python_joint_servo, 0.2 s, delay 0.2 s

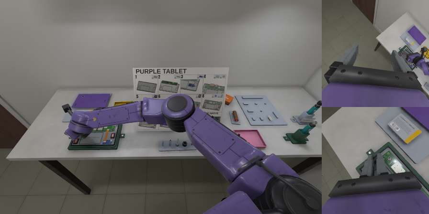R joints 88 -2 75 63 55 50 31, 637 146 40, 53 37 -77, 57 -82 0, 13. L joints 153 88 66 121 45 116 5, 460 410 352, 62 16 -77, 24 -97 0, 94. Torso joints 684. Base. Head -26 46. Camera 123 -35 602, 63 -30 -72, -43 -90 0
right.servo_j([1.533, -0.029, 1.304, 1.094, 0.952, 0.869, 0.541])
right.gripper.move(0.013)
left.servo_j([2.669, 1.529, 1.151, 2.109, 0.777, 2.022, 0.087])
left.gripper.move(0.094)
torso.move(0.684)
base.move(0.000, 0.000, 0.000)
head.move(-0.449, 0.799)

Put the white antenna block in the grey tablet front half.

right.servo_j([1.555, -0.021, 1.312, 1.110, 0.963, 0.887, 0.532])
right.gripper.move(0.040)
